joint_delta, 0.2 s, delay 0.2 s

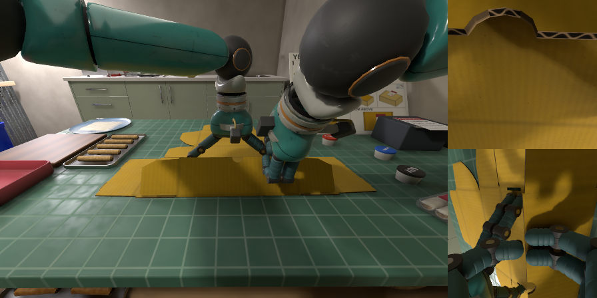R joints 88 51 -84 127 30 -86 -79, 494 -91 56, 66 2 -75, -75 -2 -66, 1, tips 0 -8 123, 12 11 124, -12 10 124. L joints 92 23 -71 68 73 -82 -27, 549 -18 -4, 5 -2 -100, 0 100 -2, 126, tips 0 102 125, 12 -102 128, -12 -102 129. Torso joints 431. Base. Head 0 26. Camera 193 0 218, 90 0 -43, 0 -100 0

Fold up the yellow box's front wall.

R487491480488425499514523t500489506i500511509m500513509 L489495492493496509492500t500493505i500504503m500499499 T499 B500500500 E501500
